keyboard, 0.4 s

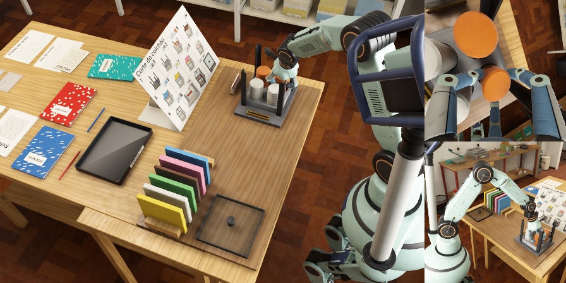R 205 1147 1140, -2 93 37, 96 -8 26, 46, tips 0 -31 146, 26 15 146, -29 15 146. Base. Camera 1257, -4 80 60, 100 6 0

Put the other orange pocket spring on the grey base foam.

> z16 thumb 0 -9 1 index 9 5 0 middle -8 5 1
